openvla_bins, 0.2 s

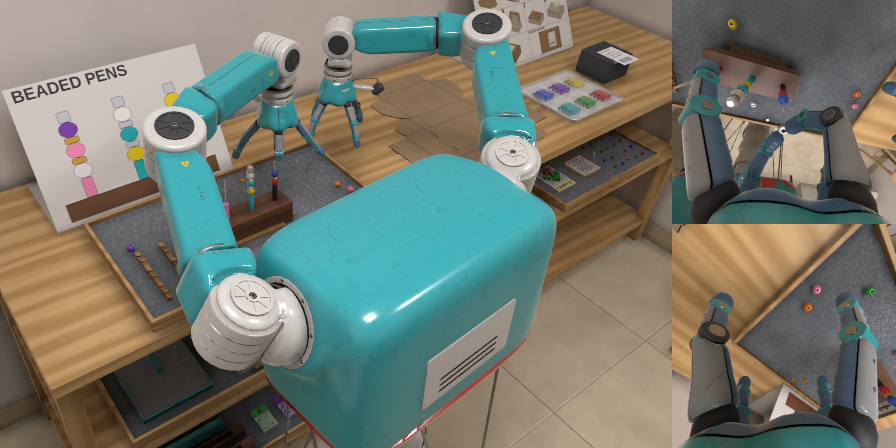R -2 -215 1464, -4 76 65, -77 39 -51, 126, tips 0 -73 123, 73 0 123, 0 72 123, -73 0 123. L -115 -139 1301, -4 76 65, -13 -65 75, 7, tips 0 11 111, 83 0 118, 0 -10 111, -86 0 117. Base. Camera 930, 6 -76 -65

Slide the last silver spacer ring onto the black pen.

128 128 128 128 128 128 248 128 135 128 121 128 128 128 122 128 135 128 128 127 129 129 128 128 128 0 128 128 128 128 128 128 128 128 128 128 128 128 128 128 128
